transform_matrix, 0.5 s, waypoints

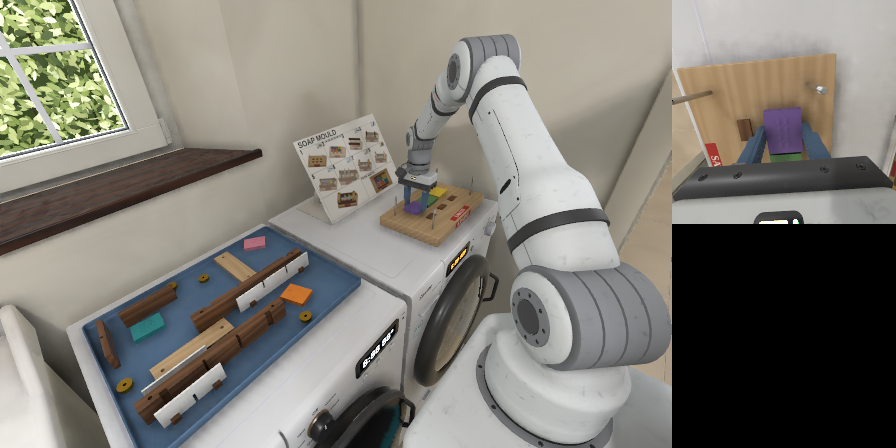R 532 -437 908, -1 1 -100, 100 3 -1, 49. Base. Camera 78 351 1424, 61 -57 -54, -71 -70 -7
matrix: -0.026 1.000 -0.007 0.532 1.000 0.026 0.008 -0.437 0.008 -0.007 -1.000 0.908; gripper: 0.049
base: 0.000 0.000 0.000

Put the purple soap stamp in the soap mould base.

matrix: -0.026 1.000 -0.007 0.532 1.000 0.026 0.008 -0.437 0.008 -0.007 -1.000 0.900; gripper: 0.040
